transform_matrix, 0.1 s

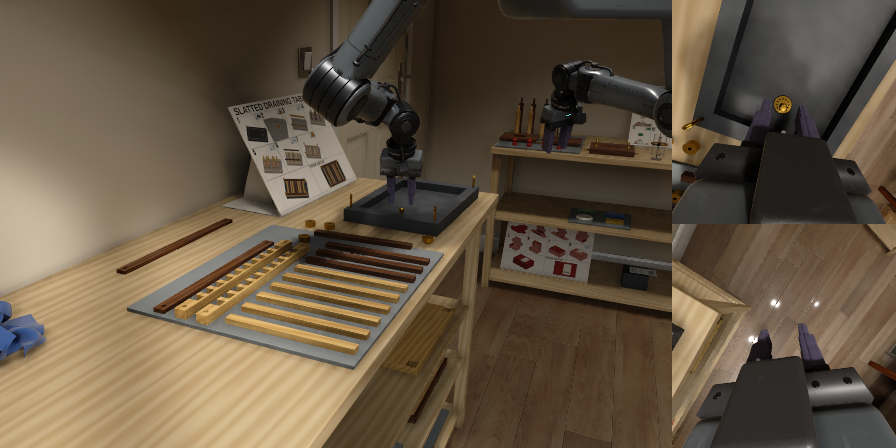R 408 -378 144, 29 -20 -94, -10 -98 18, 40. L 382 128 61, 23 -19 -95, -62 -78 0, 36. Base. Camera -812 862 469, 86 -40 -32, -42 -91 0
right matrix: 0.951 -0.105 0.291 0.408 -0.047 -0.979 -0.200 -0.378 0.306 0.177 -0.935 0.144; gripper: 0.040
left matrix: 0.745 -0.625 0.233 0.382 -0.595 -0.781 -0.192 0.128 0.302 0.004 -0.953 0.061; gripper: 0.036
base: 0.000 0.000 0.000

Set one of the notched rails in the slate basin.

left matrix: 0.746 -0.625 0.232 0.383 -0.595 -0.781 -0.191 0.127 0.300 0.005 -0.954 0.097
